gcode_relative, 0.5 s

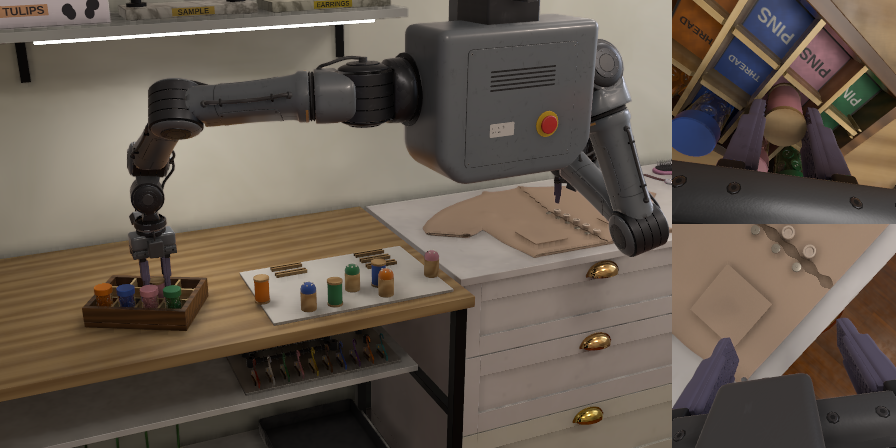R 307 -471 149, 36 -31 -88, -64 -77 0, 94. L 420 589 71, 0 0 -100, 1 -100 0, 35. Camera -1267 833 812, 87 -35 -35, -38 -92 -2

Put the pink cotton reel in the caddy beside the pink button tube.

T2 G91 G1 X-0.4 Y-0.1 Z-4.1 A0.0 B0.0 C0.0 S49.6
